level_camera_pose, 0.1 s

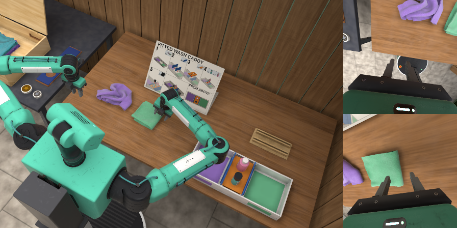R 35 1485 960, -17 98 10, 84 20 -51, 56. L -392 1326 976, 0 100 -2, 89 -1 -46, 32. Base. Camera 1562, 5 84 55, 100 -6 0
R509871490483598510584520449056 L402832494500600498589499454032 B500500500

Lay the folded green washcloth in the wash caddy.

R507875492483598510583520449056
